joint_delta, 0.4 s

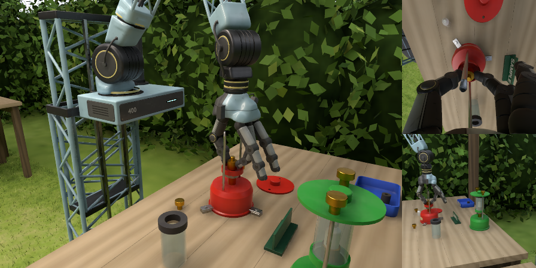R joints -12 26 -24 126 21 31 -19, 564 -73 139, 0 1 -100, 99 -15 0, 20, tips 0 -23 175, 30 105 172, 0 19 177, -30 105 172. Torso joints 569. Camera 876 -686 426, -53 79 -31, 83 56 0

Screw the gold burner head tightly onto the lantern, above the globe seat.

R403526384497592528868488t500499500i500500500m500499500r500500501
